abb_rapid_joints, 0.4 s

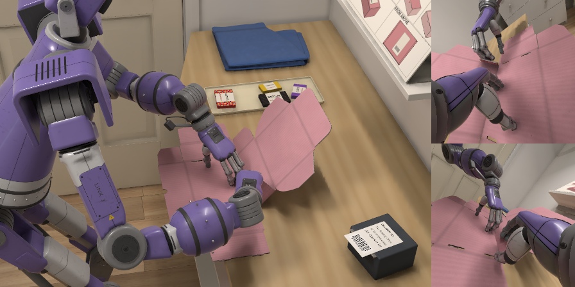R joints 38 32 -16 93 91 -64 -69, 468 -114 803, 13 43 -89, 27 85 45, 36, tips 15 21 124, 21 73 125, 4 72 125, -12 73 121. L joints 43 28 -42 112 31 -65 -12, 433 34 767, 12 6 -99, -54 84 -1, 83, tips 15 2 124, 21 -96 126, 4 -96 125, -12 -97 122. Torso joints 424. Base. Camera 143 -1427 2023, 15 78 -61, 98 -18 0
T_ROB_R: MoveAbsJ [37.9,31.9,-16.0,92.9,91.2,-63.8,-69.3], vmax, fine, tool0;
T_ROB_R: g_MoveTo 35.9;
T_ROB_R: Set_thumb [15.1,21.2,124.3];
T_ROB_R: Set_index [21.1,72.6,125.0];
T_ROB_R: Set_middle [4.2,71.6,125.3];
T_ROB_R: Set_ring [-12.3,73.1,121.4];
T_ROB_L: MoveAbsJ [42.6,27.9,-42.4,112.0,31.5,-64.8,-11.7], vmax, fine, tool0;
T_ROB_L: g_MoveTo 83.2;
T_ROB_L: Set_thumb [15.1,2.4,124.4];
T_ROB_L: Set_index [21.2,-95.9,125.5];
T_ROB_L: Set_middle [3.6,-95.7,125.3];
T_ROB_L: Set_ring [-12.4,-96.9,121.6];
Set_torso [424.2];
Set_base [0.0,0.0,0.0];

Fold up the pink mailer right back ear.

T_ROB_R: MoveAbsJ [42.5,27.8,-22.8,90.5,81.9,-61.7,-63.8], vmax, fine, tool0;
T_ROB_R: g_MoveTo 36.5;
T_ROB_R: Set_thumb [14.6,21.4,124.4];
T_ROB_R: Set_index [21.2,72.7,125.0];
T_ROB_R: Set_middle [4.4,72.8,125.9];
T_ROB_R: Set_ring [-12.3,72.7,121.4];
T_ROB_L: MoveAbsJ [42.2,27.6,-42.8,110.9,30.8,-64.1,-11.9], vmax, fine, tool0;
T_ROB_L: g_MoveTo 81.4;
T_ROB_L: Set_thumb [16.9,0.4,124.4];
T_ROB_L: Set_index [21.8,-97.8,125.3];
T_ROB_L: Set_middle [3.6,-95.5,125.3];
T_ROB_L: Set_ring [-12.4,-96.8,121.6];
Set_base [0.1,0.0,0.0];
